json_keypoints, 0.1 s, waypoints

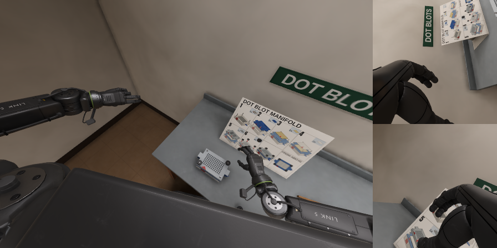R 358 -176 210, 56 31 -77, 80 7 60, 42, tips 13 12 105, 20 66 105, 6 66 105, -8 34 55, -18 33 50. L 447 341 351, 73 -9 -67, -14 95 -27, 66, tips 13 0 105, 20 -78 105, 5 -79 105, -9 -34 56, -18 -33 50. Base. Camera 121 17 749, 54 12 -83, 22 -98 0
{"right": {"points": [290.8, -213.7, 302.6, 332.8, -178.2, 191.5, 382.3, -174.2, 228.9], "thumb": [12.6, 11.7, 104.5], "index": [20.3, 66.3, 105.2], "middle": [5.6, 66.4, 105.3], "ring": [-8.4, 33.8, 55.2], "little": [-18.3, 33.3, 50.0]}, "left": {"points": [358.7, 351.6, 432.3, 440.7, 382.3, 339.6, 452.6, 300.2, 362.9], "thumb": [12.6, 0.1, 104.6], "index": [20.2, -78.2, 105.5], "middle": [5.1, -79.1, 105.4], "ring": [-8.7, -34.1, 55.6], "little": [-18.1, -32.9, 49.9]}, "base": [0.0, 0.0, 0.000]}

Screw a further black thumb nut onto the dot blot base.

{"right": {"points": [292.2, -236.1, 292.8, 322.9, -207.3, 176.2, 375.7, -200.5, 208.4], "thumb": [12.6, 12.0, 104.5], "index": [20.3, 66.1, 105.1], "middle": [5.6, 67.1, 105.4], "ring": [-8.5, 33.9, 54.3], "little": [-18.2, 33.3, 50.1]}, "left": {"points": [360.0, 351.6, 433.7, 440.7, 382.9, 340.0, 452.9, 300.4, 362.9], "thumb": [12.8, -0.4, 104.5], "index": [20.5, -76.5, 105.7], "middle": [5.1, -79.4, 105.3], "ring": [-8.8, -34.2, 54.7], "little": [-17.6, -32.9, 49.8]}}
